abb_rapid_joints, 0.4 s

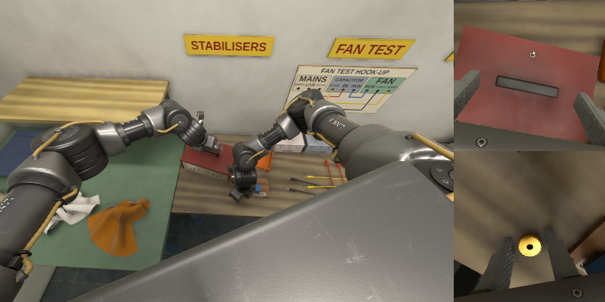R joints 64 24 -120 103 -54 -32 -41, 346 -184 13, 0 0 -100, 44 -90 0, 36. L joints 72 -5 -96 72 -57 -29 -64, 556 -111 171, 32 -27 -91, -65 -76 0, 110. Torso joints 908. Base. Head -22 57. Camera 116 -26 791, 51 -20 -83, -37 -93 0
T_ROB_R: MoveAbsJ [63.6,23.7,-120.3,102.6,-53.6,-31.7,-41.5], vmax, fine, tool0;
T_ROB_R: g_MoveTo 36.4;
T_ROB_L: MoveAbsJ [72.0,-4.8,-95.5,71.5,-57.2,-28.8,-63.8], vmax, fine, tool0;
T_ROB_L: g_MoveTo 110.0;
Set_torso [907.7];
Set_base [0.0,0.0,0.0];
Set_head [-21.5,56.5];

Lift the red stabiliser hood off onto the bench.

T_ROB_R: MoveAbsJ [65.0,24.4,-119.7,105.5,-55.3,-32.2,-38.9], vmax, fine, tool0;
T_ROB_L: MoveAbsJ [70.8,-5.6,-96.6,68.6,-54.9,-28.3,-65.8], vmax, fine, tool0;
Set_base [-0.1,0.0,0.0];
